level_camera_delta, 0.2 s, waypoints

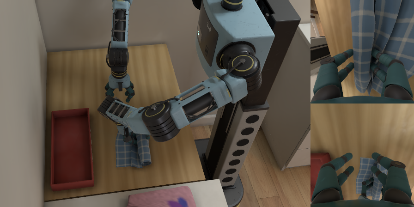R -83 1139 993, 0 100 0, 99 0 15, 42, tips 18 -29 131, 19 29 131, -19 30 131, -19 -29 131. L 8 1199 845, 52 85 8, -84 53 -12, 36, tips 18 26 130, 19 -26 131, -19 -26 131, -19 26 130. Base. Camera 1230, 4 76 65, 100 -5 0

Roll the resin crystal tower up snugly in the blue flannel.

R500500500500500500501t500500500m500500500r500499500 L504499499498500514486t500503500i500498500m500499500r500502500
